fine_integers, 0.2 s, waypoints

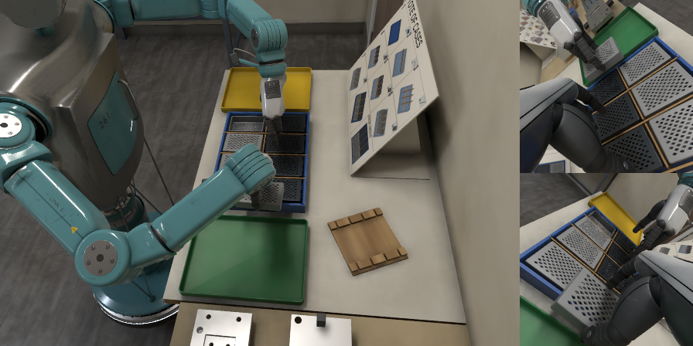R 523 -160 89, -1 -2 -100, 5 100 -2, 41, tips 15 9 124, 15 85 126, 6 45 63. L 537 25 106, 0 13 -99, -20 97 12, 51, tips 15 -1 124, 15 -92 126, 6 -43 74. Base. Camera 647 -716 826, -13 63 -76, 99 11 -8
52316,-16017,8902,-841,-31301,299,4117,1509,862,12429,1536,8461,12578,645,4497,6284,53736,2521,10633,-3064,31092,1982,5109,1529,-149,12434,1519,-9205,12553,648,-4313,7408,0,0,0

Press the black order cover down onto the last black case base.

51289,-10859,8904,-693,-31285,359,2571,1618,1889,12459,1599,7439,12558,646,4453,6308,52558,7358,11621,-4617,31037,1636,5167,1531,-120,12431,1521,-9239,12579,648,-4314,7420,8,-1,0
